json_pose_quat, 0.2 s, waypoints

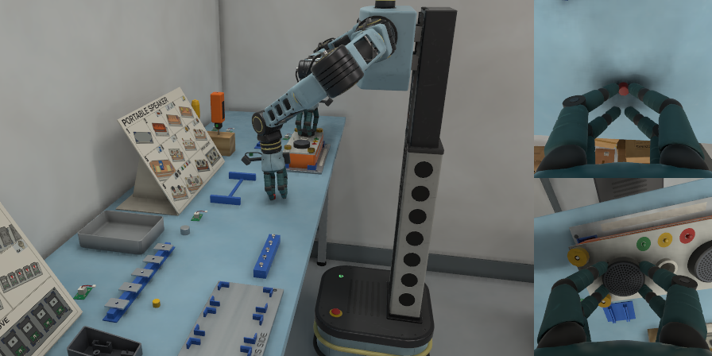R 293 -90 87, 0 -1 -100, 17 98 -1, 39, tips 19 -27 130, 19 28 131, -19 29 131, -19 -27 131. L 316 339 18, -14 -1 -99, 8 -100 0, 11, tips 19 14 131, 19 -13 130, -19 -11 129, -19 10 130. Base. Camera 64 1582 597, 21 -90 -39, -98 -22 -1
{"right": {"position": [0.293, -0.090, 0.087], "rotation": [0.001, -0.087, -0.996, 0.004], "gripper": 0.039, "thumb": [0.019, -0.027, 0.130], "index": [0.019, 0.028, 0.131], "middle": [-0.019, 0.029, 0.131], "ring": [-0.019, -0.027, 0.131]}, "left": {"position": [0.316, 0.339, 0.018], "rotation": [0.002, 0.997, 0.040, -0.070], "gripper": 0.011, "thumb": [0.019, 0.014, 0.131], "index": [0.019, -0.013, 0.130], "middle": [-0.019, -0.011, 0.129], "ring": [-0.019, 0.010, 0.130]}, "base": [0.000, 0.000, 0.000]}

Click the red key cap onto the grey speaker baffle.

{"right": {"position": [0.294, -0.090, 0.082], "gripper": 0.024, "thumb": [0.018, -0.008, 0.125], "index": [0.021, -0.004, 0.118], "middle": [-0.017, -0.003, 0.119], "ring": [-0.017, 0.005, 0.118]}, "left": {"gripper": 0.000, "thumb": [0.019, 0.011, 0.130], "index": [0.019, -0.009, 0.129], "middle": [-0.019, -0.011, 0.130]}}
